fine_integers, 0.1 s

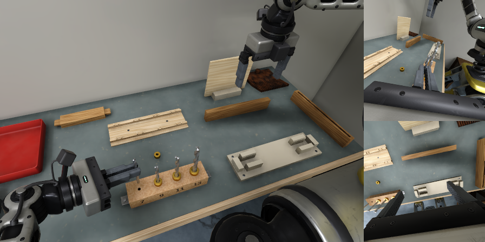R 403 -41 237, 0 0 -100, 0 -100 0, 110. L 302 334 125, 21 -94 -26, -97 -23 5, 6. Base. Camera 31 323 577, 63 -24 -74, -34 -94 3
40276,-4054,23687,31406,-26,-17,11000,30167,33428,12547,15959,-12230,11837,584,0,0,0

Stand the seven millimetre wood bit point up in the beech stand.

40267,-4045,23691,31402,-27,-18,11000,29123,33966,11590,15029,-12634,12191,0,-20,-1,0
